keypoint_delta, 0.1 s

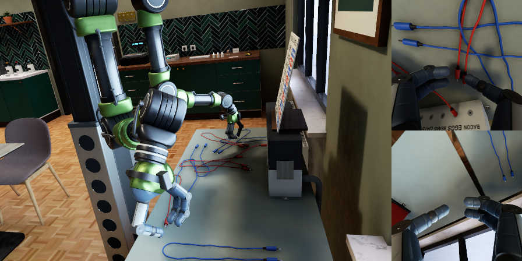R -98 381 456, 13 99 -9, 64 -2 77, 24, tips 0 -21 129, 12 20 130, -12 20 131. L 150 626 1439, 5 99 -14, 65 7 76, 25, tips 0 22 129, 12 -20 130, -12 -20 131. Base. Camera 679, -4 36 93, 99 11 0

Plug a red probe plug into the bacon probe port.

R500500500497500496503500503t500500501i500500500m500500500 L499507501504499504497499497t500501501i500500500m500499500
